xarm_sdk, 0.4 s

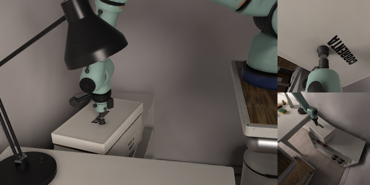R 790 -51 164, 5 -7 -100, 77 -63 9, 0. Camera 469 877 703, 18 -90 -40, -98 -19 -2
arm.set_servo_cartesian([790.3, -51.1, 164.1, 175.1, 1.1, 50.5])
arm.set_gripper_position(0)

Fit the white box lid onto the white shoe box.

arm.set_servo_cartesian([791.9, -53.5, 149.0, 174.5, 0.6, 50.5])
